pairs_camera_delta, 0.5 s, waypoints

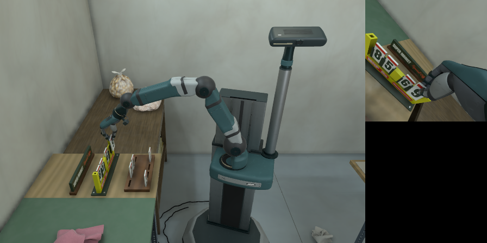R -361 83 1380, 1 81 59, -100 3 -2, 1, tips 15 37 124, 21 54 125, 4 54 126. Base. Camera 1803, -1 -85 -52

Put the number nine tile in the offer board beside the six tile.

position x=-24 y=-3 z=+16 rotation rx=+0.4 ry=-0.4 rz=+2.2 grip=-1 thumb thumb_x=+0 thumb_y=+11 thumb_z=-4 index index_x=+0 index_y=-6 index_z=-2 middle middle_x=+0 middle_y=-4 middle_z=-2 | base forward=+0 left=+0 turn_left=+0.0
